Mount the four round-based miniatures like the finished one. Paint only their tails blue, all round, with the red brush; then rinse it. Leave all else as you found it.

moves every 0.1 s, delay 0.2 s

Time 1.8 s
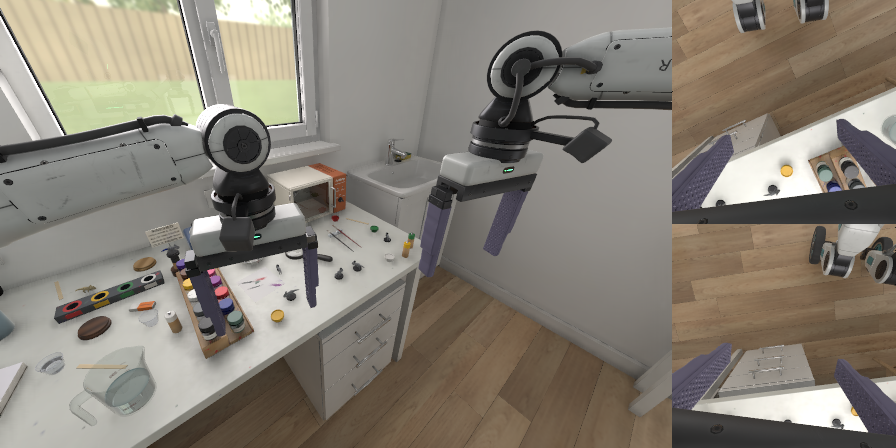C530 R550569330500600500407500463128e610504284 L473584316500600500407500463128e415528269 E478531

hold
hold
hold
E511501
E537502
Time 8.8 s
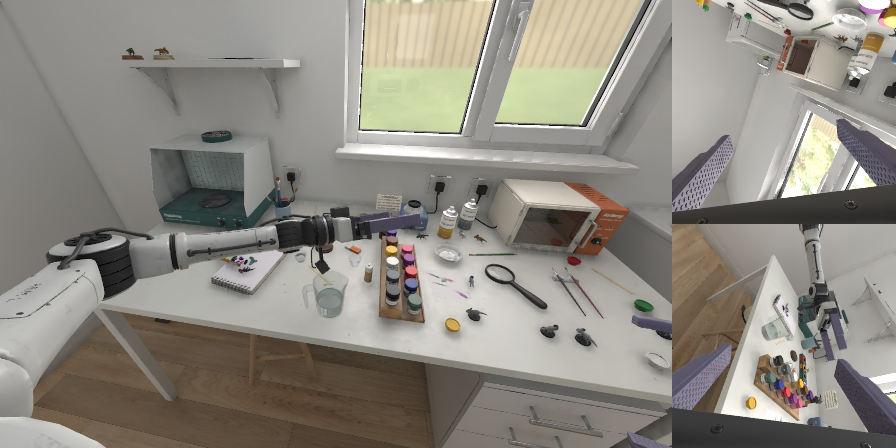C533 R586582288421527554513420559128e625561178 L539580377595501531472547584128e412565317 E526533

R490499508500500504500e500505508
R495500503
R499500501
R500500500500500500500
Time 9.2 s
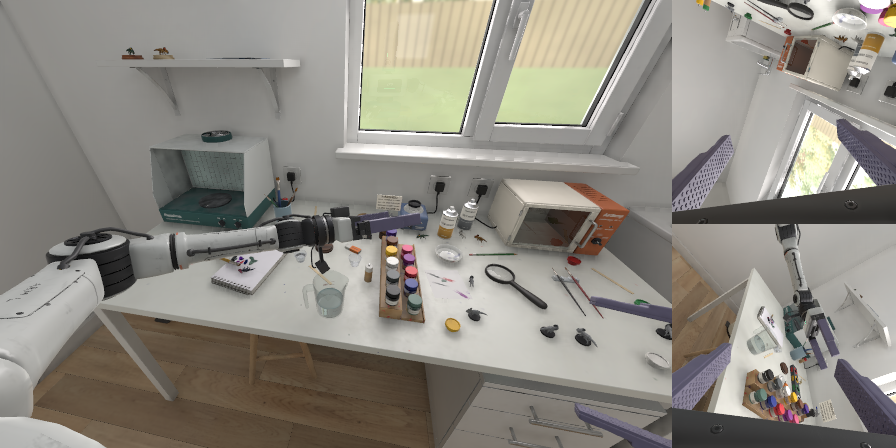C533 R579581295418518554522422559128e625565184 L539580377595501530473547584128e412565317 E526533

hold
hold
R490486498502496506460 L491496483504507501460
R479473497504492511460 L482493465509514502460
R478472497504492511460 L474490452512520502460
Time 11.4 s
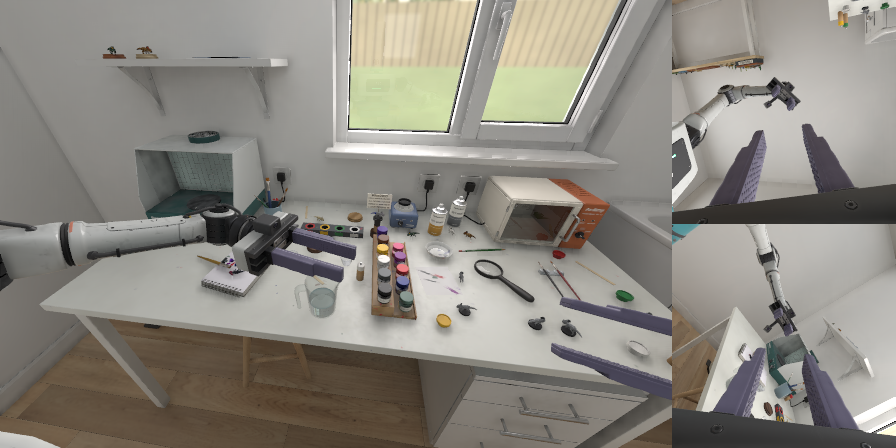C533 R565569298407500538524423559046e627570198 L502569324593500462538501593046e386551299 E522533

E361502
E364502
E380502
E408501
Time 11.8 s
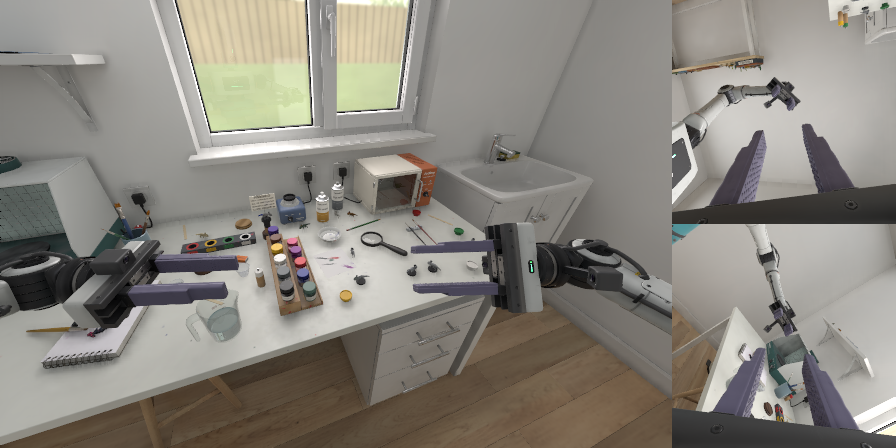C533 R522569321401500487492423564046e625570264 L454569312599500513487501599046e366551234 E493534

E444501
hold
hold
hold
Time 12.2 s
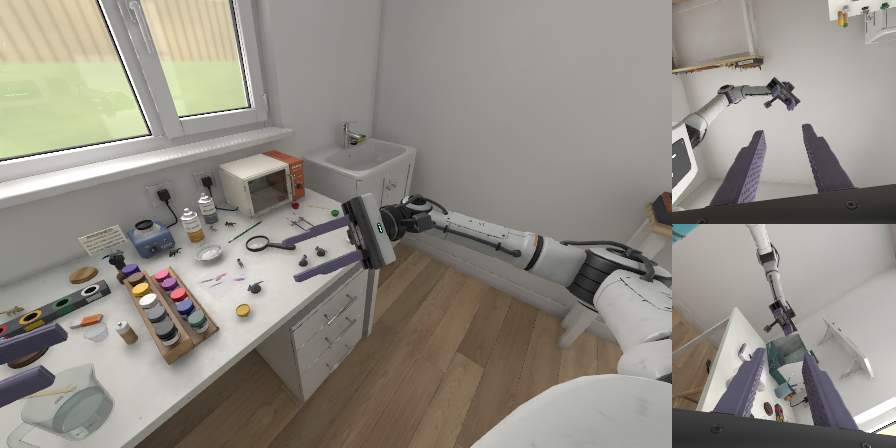C534 R479569322416500446465423554046e597570315 L422569285584500555445501584046e376551175 E467534

hold
hold
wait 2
B506500499
B518500496
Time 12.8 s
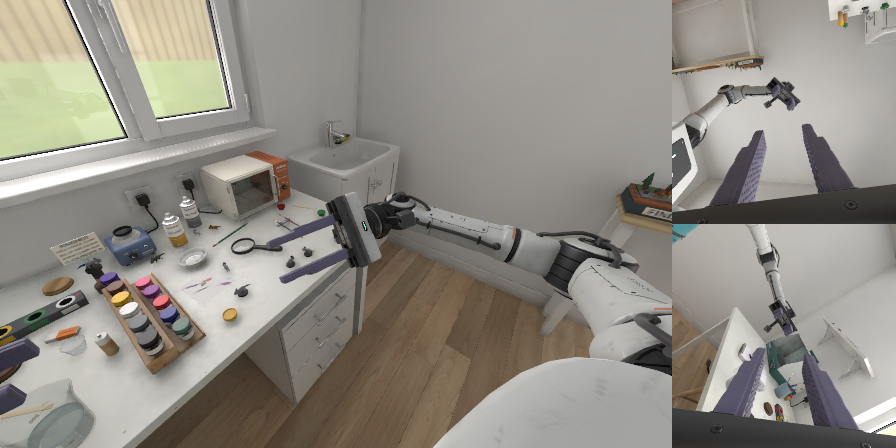C534 R476569321418500443463423553046e594570318 L420569282582500557443501582046e378551171 E465534

L499501502 B531500493
B542500491
B551499490
B558499489
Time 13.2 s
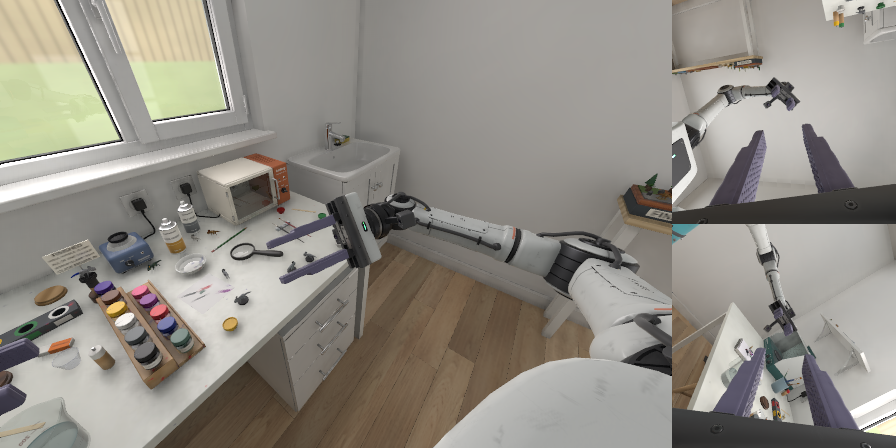C534 R476569321418500443464423553046e595570317 L420569282582500558442501582046e379551169 E465534

B561499488
B561500487
B558500488
B551499489
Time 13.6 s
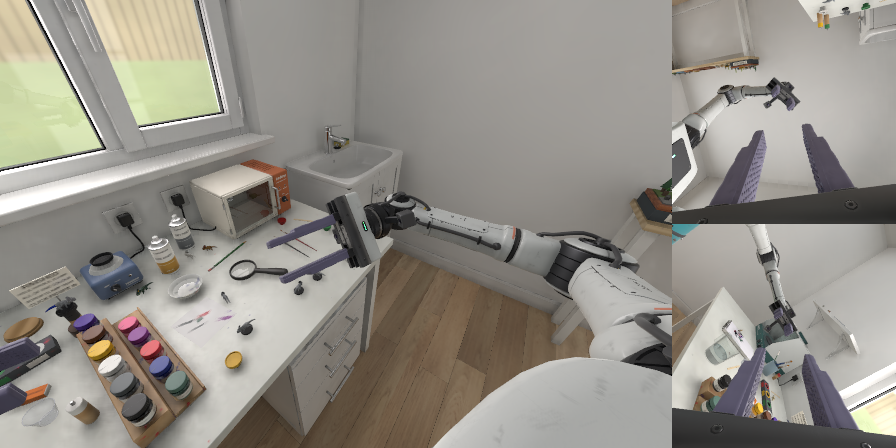C534 R476569321418500443463423553046e596570315 L420569282582500557443501582046e380551168 E465534

B542499491
B532500493
B520500496
hold
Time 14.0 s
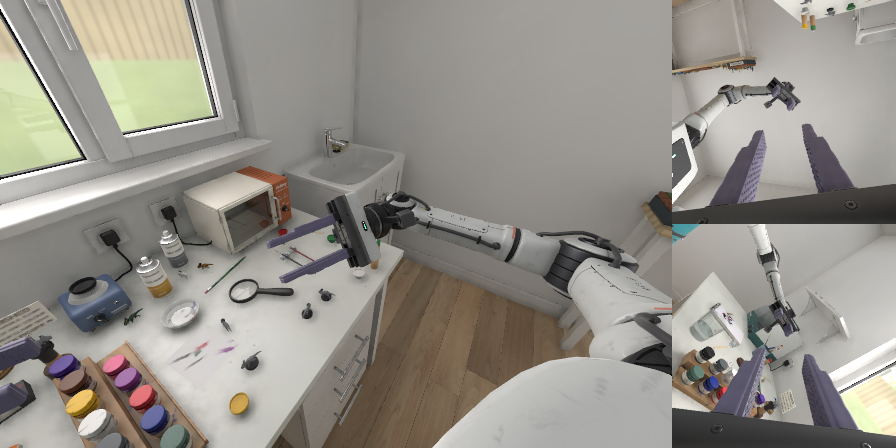C534 R476569321418500443463423553046e595570316 L420569282582500557443501582046e379551169 E465534

R501499499
hold
hold
hold
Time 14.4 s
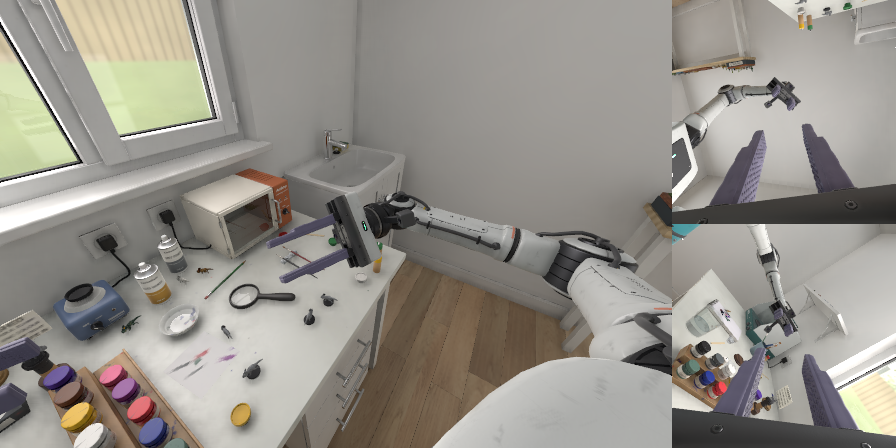C534 R476569321418500443463423553046e594570318 L420569282582500557443501582046e378551172 E465534

hold
R502501502500500499500 L501500501498500499500
R508508512502500493500 L507500505490500493500
R516517523505500485500 L515500510481500486500
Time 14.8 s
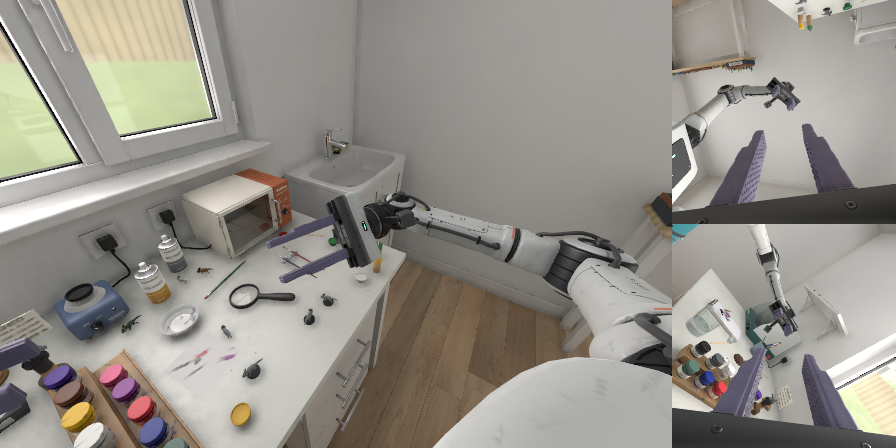C534 R476569321418500443463423553046e594570318 L420569282582500558443501582046e378551171 E465534

R524524534507501478500 L522500515471500479500
R529528541508502474500 L526500518463500474500
R532529544509503473500 L528499519459500472500
R533530545510504473500 L529500520459500471500
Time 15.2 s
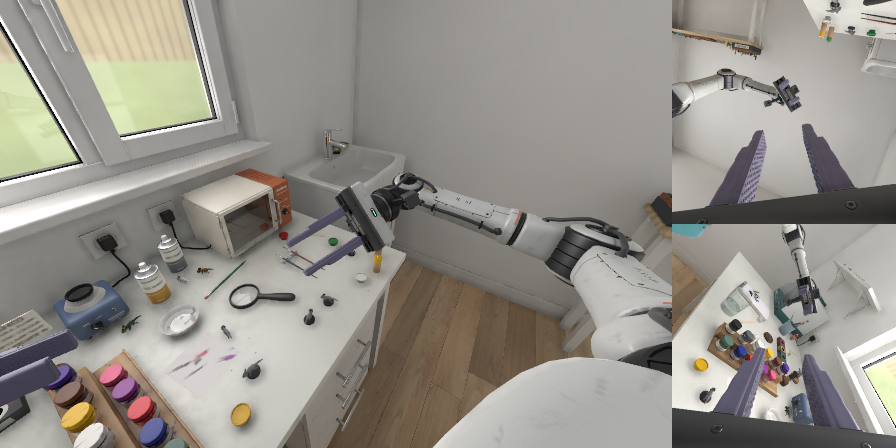C534 R484577333421525444445431547046e594565320 L428569287582500558448543574046e377551175 E465534

R533530545510505472500 L528500519460500472500e497491523
R533529545510505472500 L525500518463500475500
R534528546511506473500 L519500514472500481500
R534528547512506474500 L513500508482500487500
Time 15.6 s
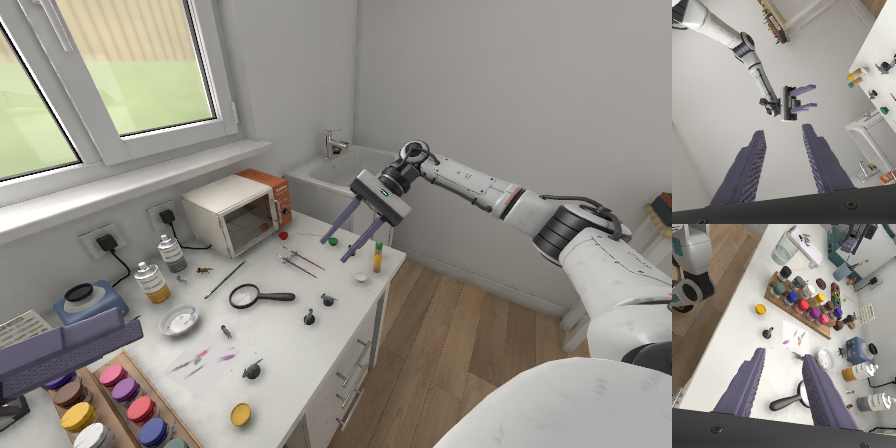C534 R499590353436562455424452543046e590559324 L440568296582500557479593530046e376548184 E465534

R534527547512507474500 L506500504491500493500
R535526547513508474500e483488509 L501500501
R535526547514508475500
R535526546515508476500
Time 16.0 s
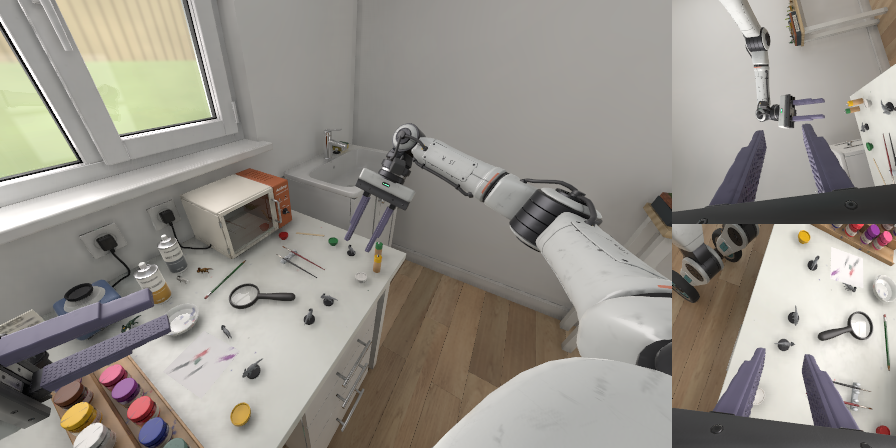C534 R514602373462589473414478546046e582555329 L445569299582500557495600507046e376547190 E465534

R531530541514507479500
R524534534512505483500
R515536522508503489500
R507534511504501495500
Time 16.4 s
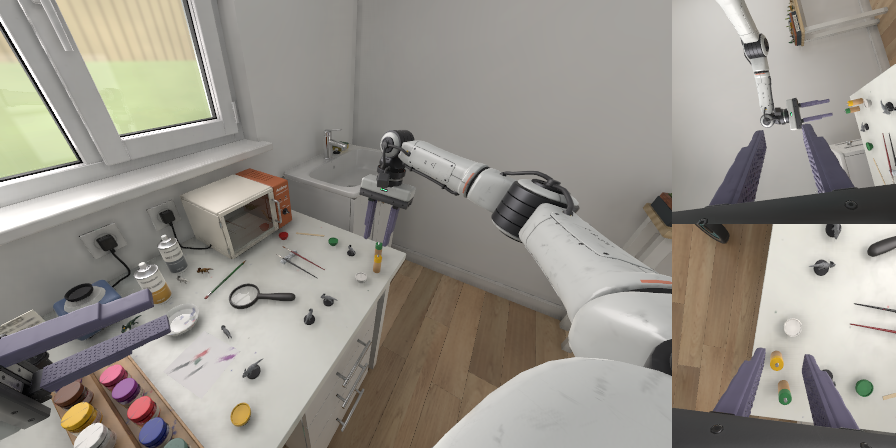C534 R529614392493600494416497554046e575552332 L445569299582500557495600507046e376547190 E465534

R502521504502500498500
hold
hold
hold
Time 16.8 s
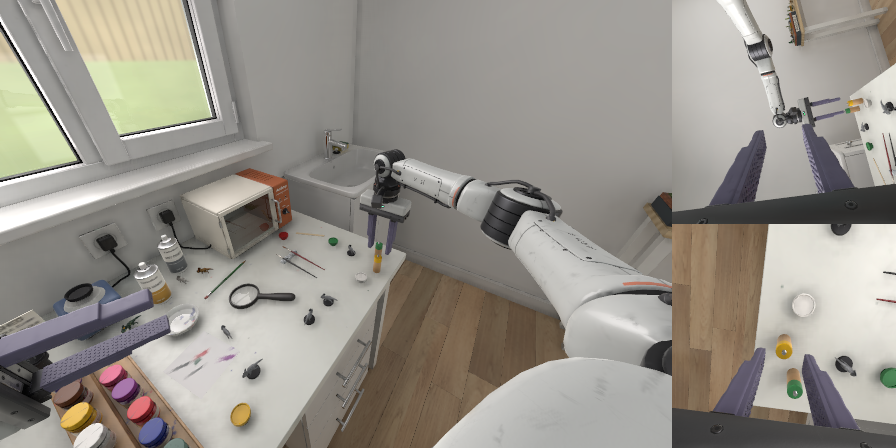C534 R532625396500600500417500556046e571556332 L445569299582500557495600507046e376547190 E465534

R500512499
R500522499
R499524499
R499521500
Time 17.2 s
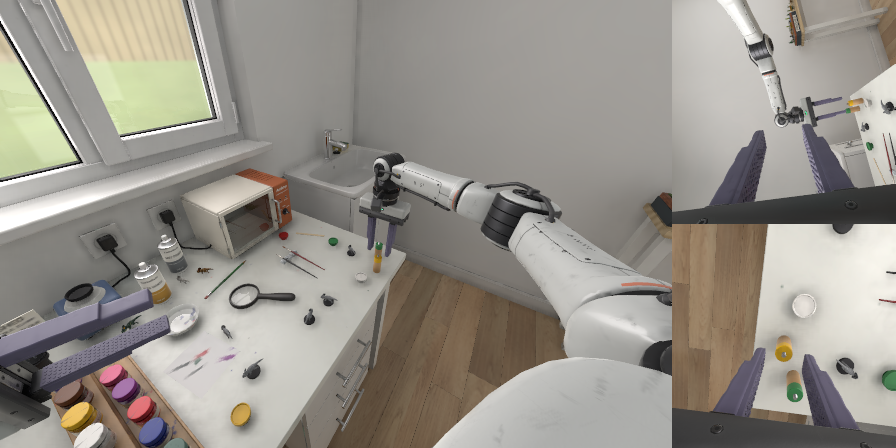C534 R533628396500600500417500556046e571557332 L445569299582500557495600507046e376547190 E465534

R500518500
R500515500
R500509500
hold
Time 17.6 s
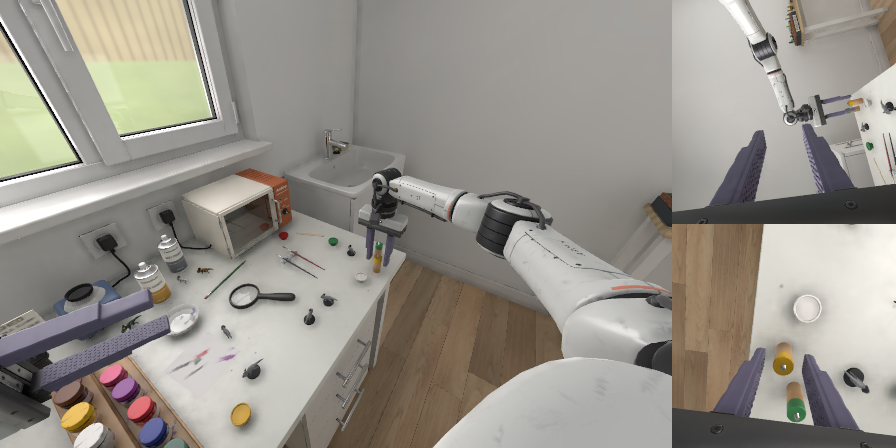C534 R532637396500600500417500555046e570560332 L445569299582500557495600507046e376547190 E465534

hold
R500500500
R500500500500501500460
R500500500500500500460
R500500500500500500460
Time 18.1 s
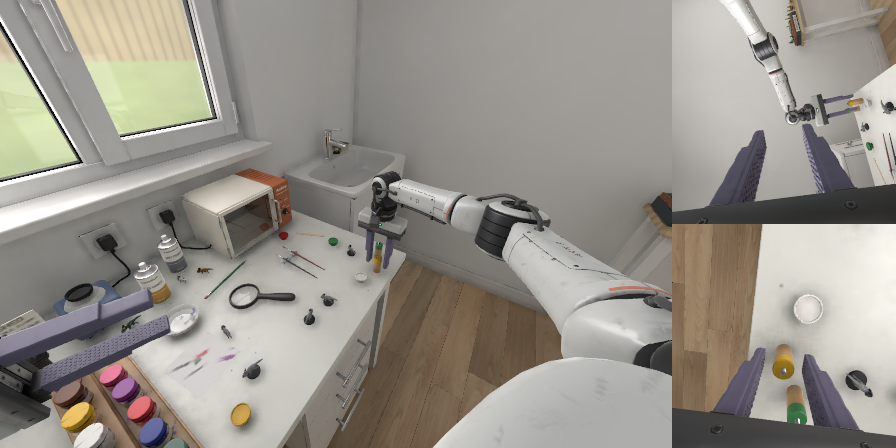C534 R532639396500600500417500556046e570561332 L445569299582500557495600507046e376547190 E465534

hold
hold
hold
R500500500500500500462
hold
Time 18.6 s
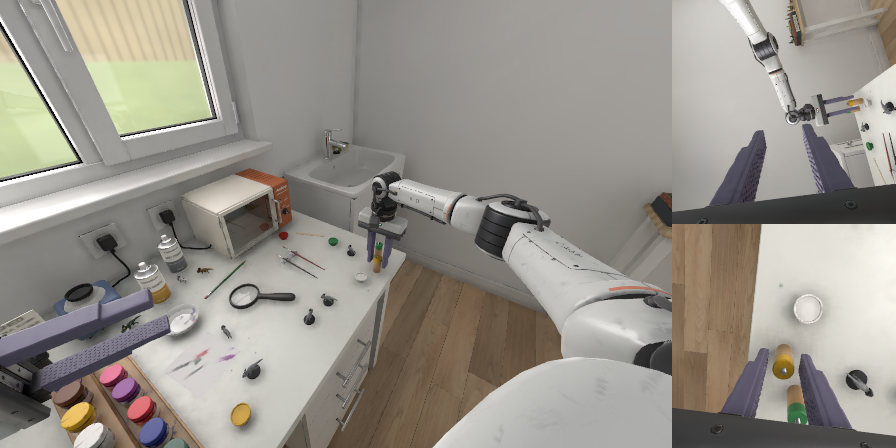C534 R532639396500600500417500556027e570561332 L445569299582500557495600507046e376547190 E465534

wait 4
R500482500
R498464498499499501500
R491453489497497505500
R481453477493495510500
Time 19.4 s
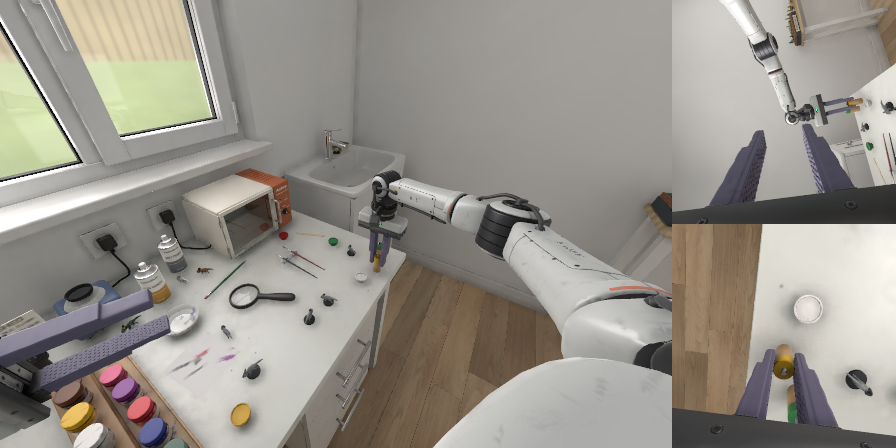C534 R532636396500600500417500556023e570560332 L445569299582500557495600507046e376547190 E465534

R471460465490493516500
R463469456488490520500
R460474451487489522500
R458473451487490523500
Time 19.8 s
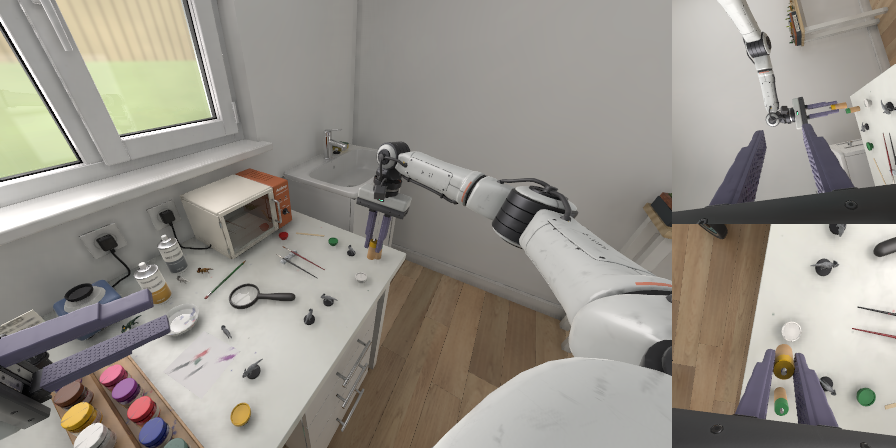C534 R524616387486599492414492550023e577555331 L445569299582500557495600507046e376547190 E465534

R458473451488490524500
R459472451489490525500
R460471452490491525500
R460471452491492525500e512508492
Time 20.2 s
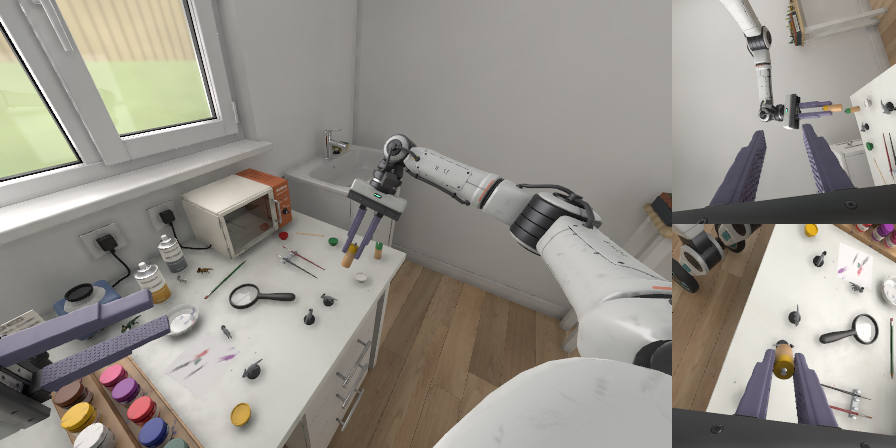C534 R506604366458586471413470539023e583557328 L445569299582500557495600507046e376547190 E465534

R460471452491493526500e511509492
R460470453492494527500e509512492
R461469454492495527500
R462469454493495527500
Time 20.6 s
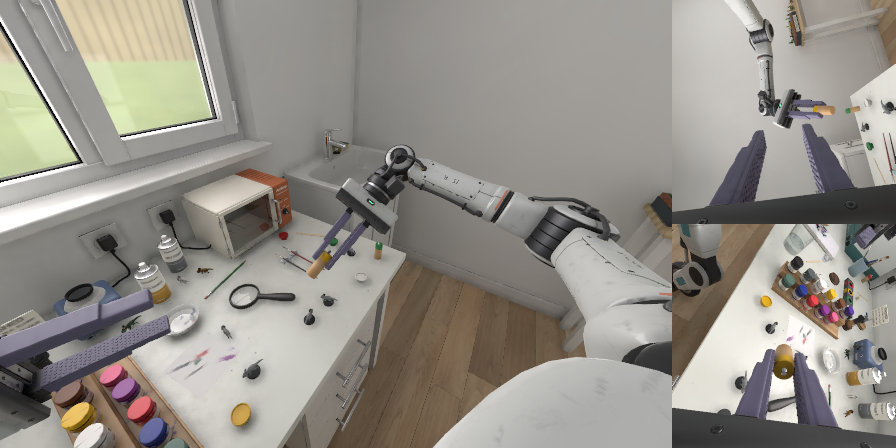C534 R489592345435560454424444534023e588561325 L445569299582500557495600507046e376547190 E465534

R462469454493496527500
R463470455494498526500
R463475459495499522500
R463481463496499517500e481525498
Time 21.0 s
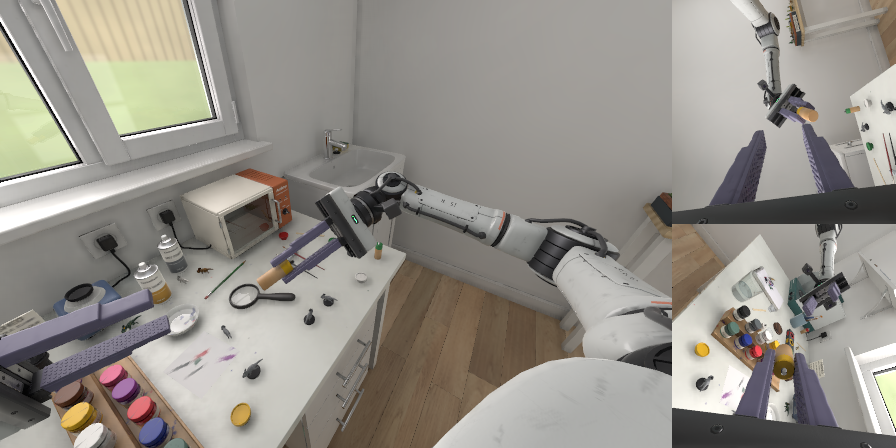C534 R472578324421526444449422536023e589568322 L445569299582500557495600507046e376547190 E465534

R463488467497500510500e477518502
R465495472499500505500
R470498478
R476500483
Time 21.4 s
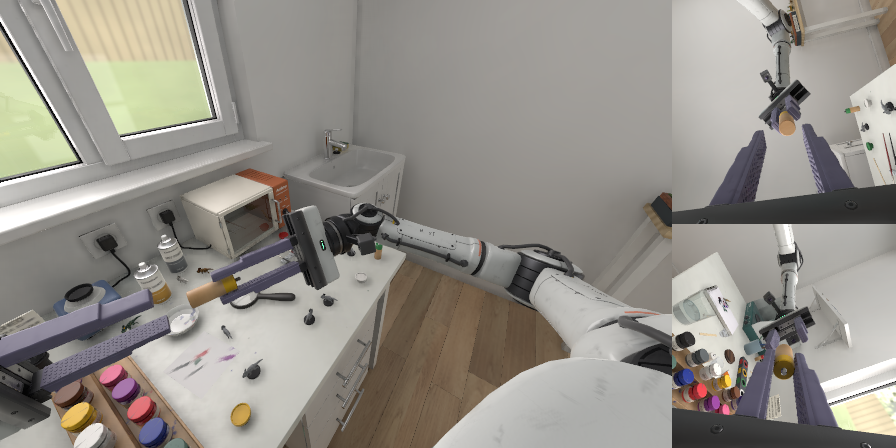C534 R456569307418501443470414541023e581579321 L445569299582500557495600507046e376547190 E465534

R487501491
hold
hold
R500500500
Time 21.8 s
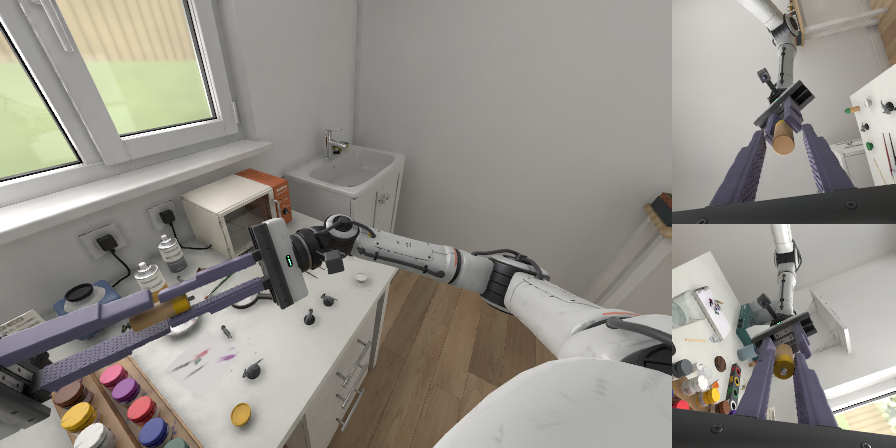C534 R446569300418500442471413541023e573582322 L445569299582500557495600507046e376547190 E465534

hold
L500500500500500500460
L500500500500500500460
L500500500500500500460
hold
L500500500500500500471
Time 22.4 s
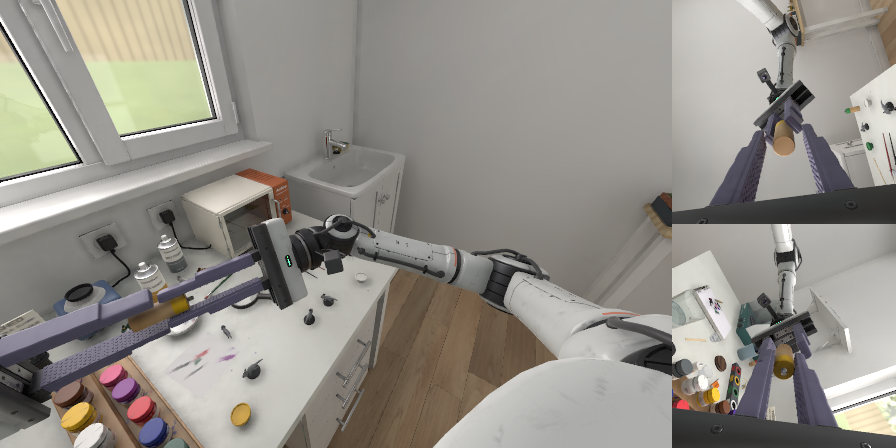C534 R446569300418500442471413541023e573582322 L445569299582500557495600507040e376547190 E465534

hold
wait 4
B495500505
B483500518
B468499536
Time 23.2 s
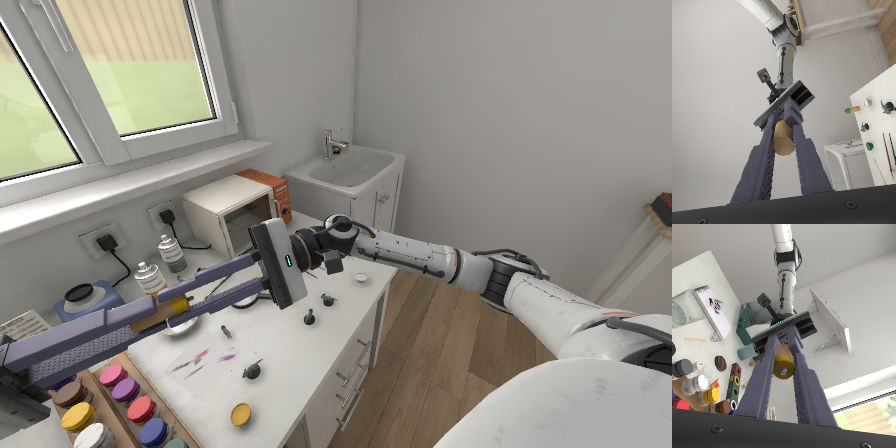C534 R446569300418500442471413541023e573582322 L445569299582500557495600507022e376547190 E465534

B456498548
L500499497 B453498551
B458498546
B471499532
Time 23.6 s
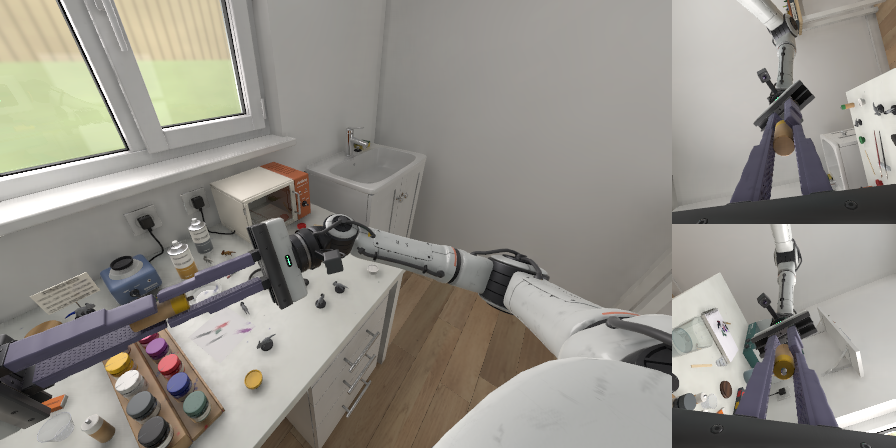C534 R446569300418500442471413541023e574582324 L445569299582500557495600507022e374547195 E465534

L500501502 B488500514
L500501503
hold
hold
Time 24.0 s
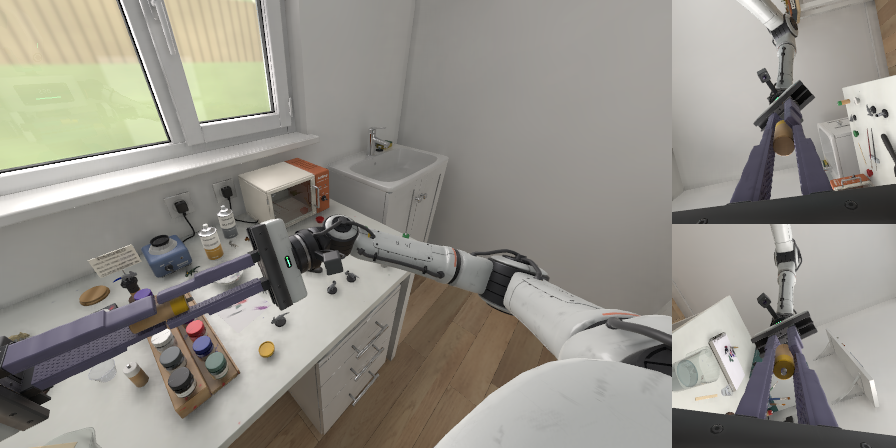C533 R445569300418500442471413540023e573582323 L445569299582500557495600507022e375547190 E465534

R501499499
hold
hold
R500500500500500500529
hold
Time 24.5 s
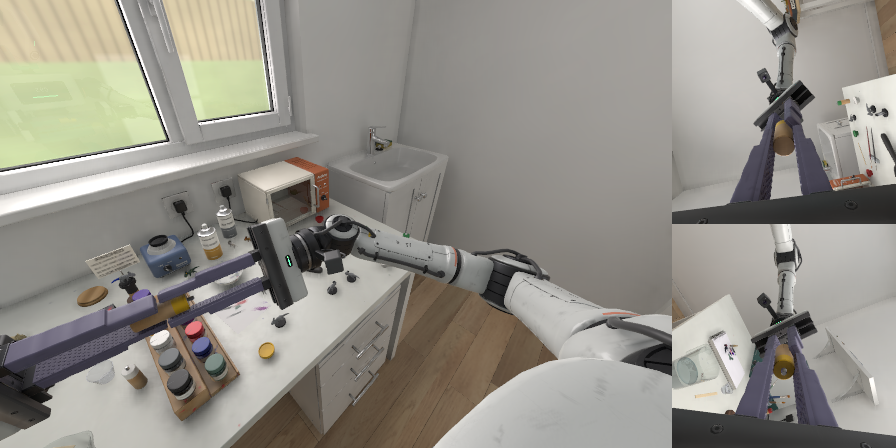C534 R446569300418500442471413541023e573582322 L445569299582500557495600507022e376547190 E465534

hold
hold
hold
hold
R507500505
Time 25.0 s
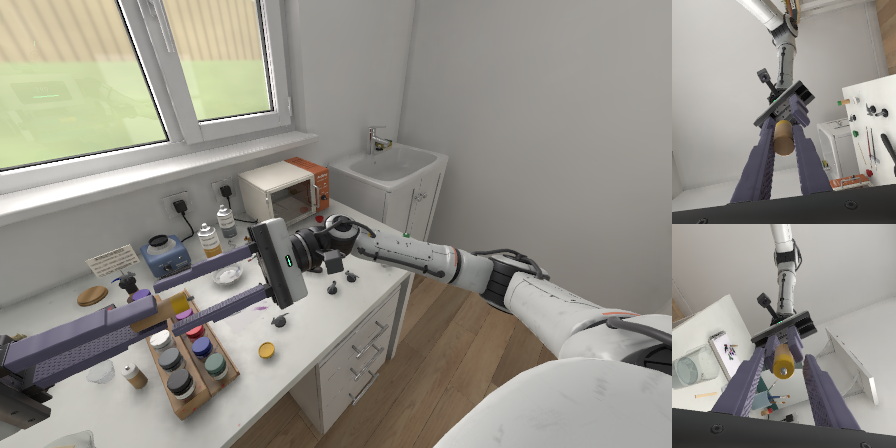C534 R446569300418500442471413541052e573582322 L445569299582500557495600507022e376547190 E465534

R520500514
R530508523504500495500
R533521529511500487500
R524536528519498478500
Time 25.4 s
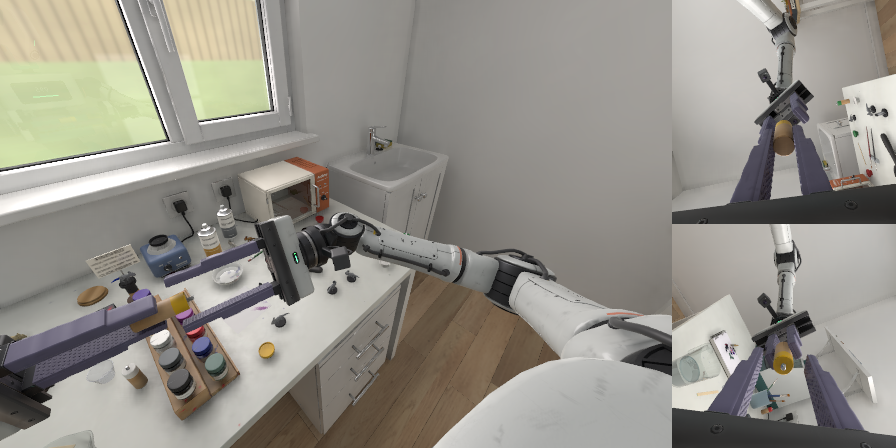C534 R450569302418500443471413541052e576581322 L445569299582500557495600507022e376547190 E465534

R509550522526497470500
R500557519530498466500
R498557519531498464500
R499556520530497463500
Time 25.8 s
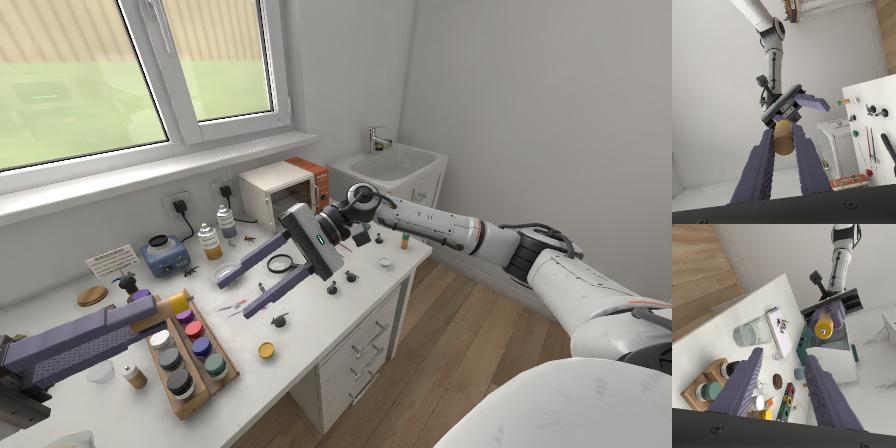C534 R459584314426540446444419517052e580569326 L445569299582500557495600507022e375547190 E465534

R500554521530496463500
R501552520528496465500
R501551517524496470500
R501548512517497479500
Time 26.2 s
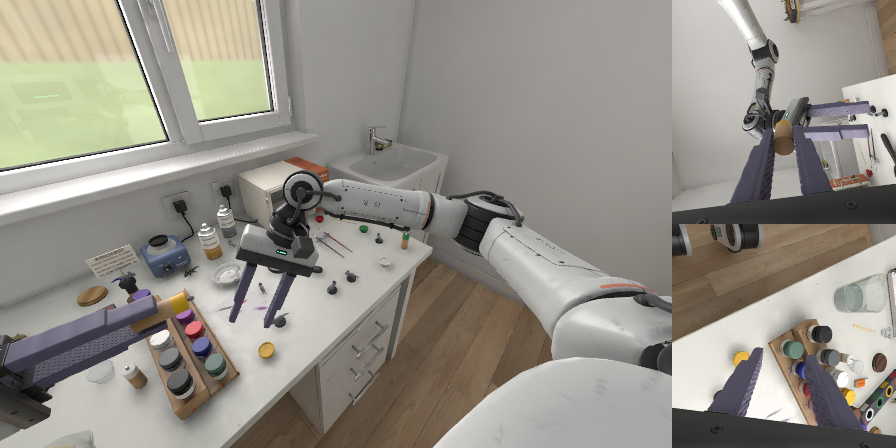C534 R459609322466590474409461484052e556559334 L445569299582500557495600507022e376547190 E465534

R501542506509498488500
R501530502504499495500
R500514500
hold
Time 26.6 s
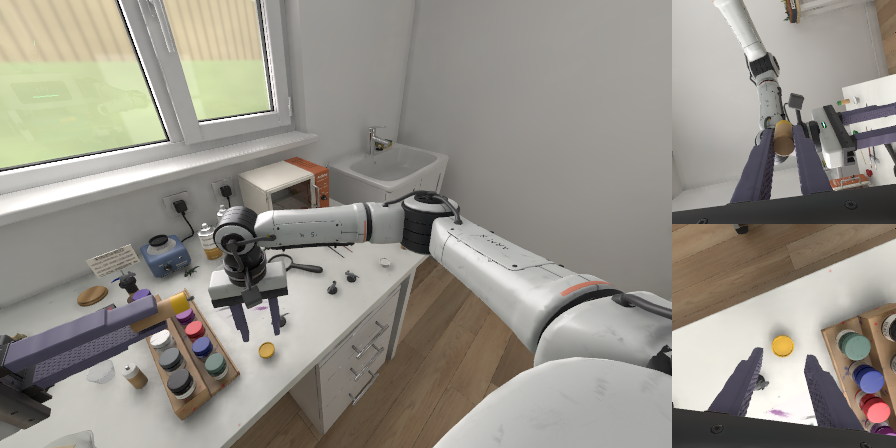C534 R460629328499600499403499474052e535559332 L445569299582500557495600507022e376547190 E465534

hold
hold
R499515500
R499529500
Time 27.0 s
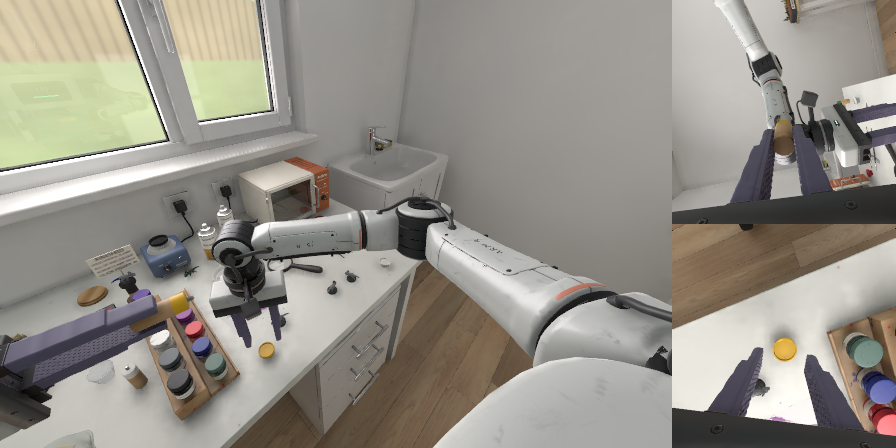C534 R460633328500600500403500474052e534561332 L445569299582500557495600507022e376547190 E465534

R500531499
R499524500
R499514500
hold
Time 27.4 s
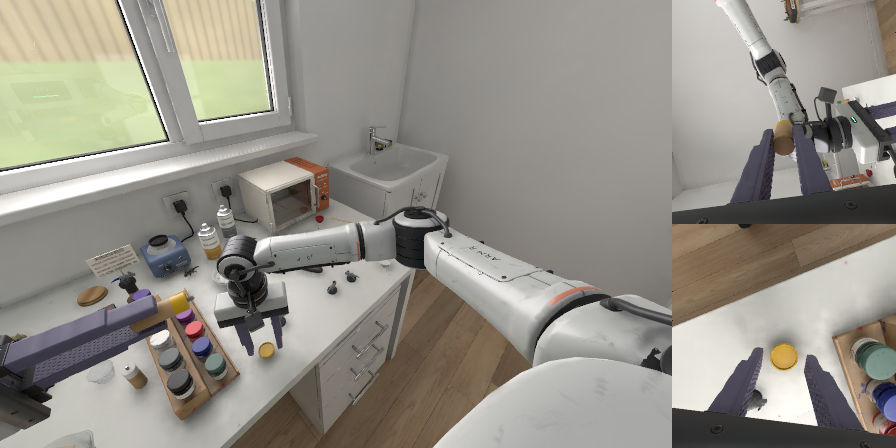C534 R460642328500600500403500474052e534565331 L445569299582500557495600507022e376547190 E465534

hold
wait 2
R500500500500500500460
R500500500500500500460
R500500500500500500460
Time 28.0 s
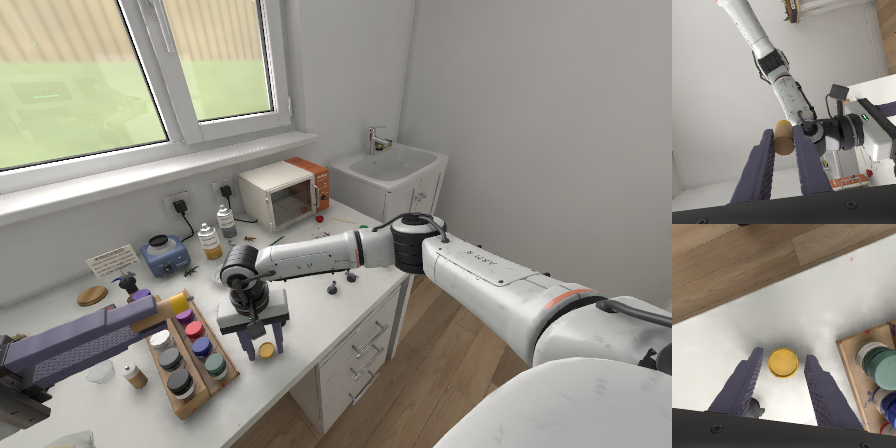C534 R459646328500600500403500474052e533567330 L445569299582500557495600507022e376547190 E465534

hold
hold
hold
R500500500500500500460
R500500500500500500490
R500500500500500500490
R500500500500500500490
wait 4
R500483500
R500466500499500501500
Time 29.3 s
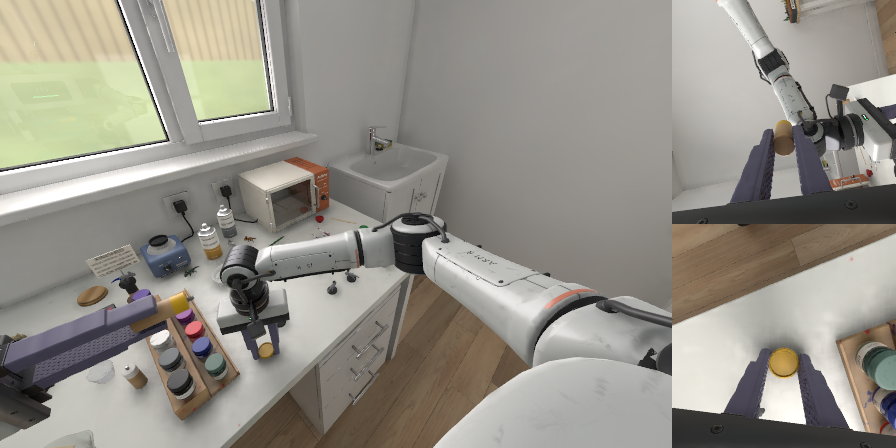C534 R459646328500600500403500474035e533567330 L445569299582500557495600507022e376547190 E465534

R501453497496500507500
R502446493490500514500
R503443489482500523500
R504442486476500531500
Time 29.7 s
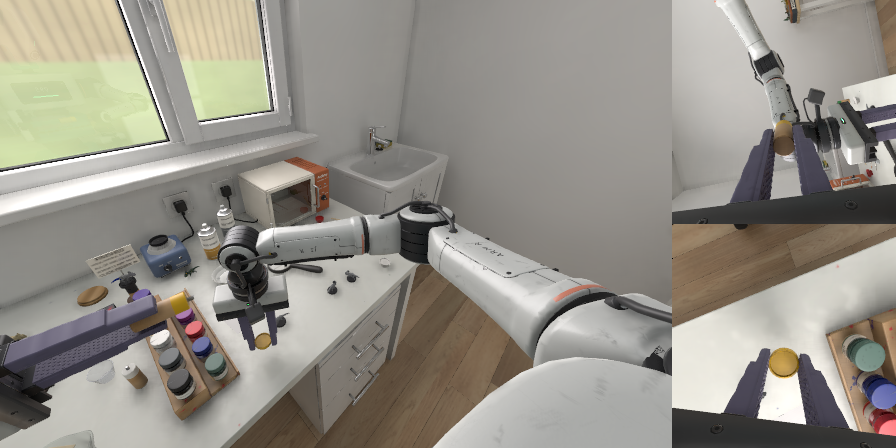C534 R459633328495600498404495474035e538561332 L445569299582500557495600507022e376547190 E465534

R506441485474500536500e574507492
R507439484473500538500
R507436485472500539500
R507435487472500540500
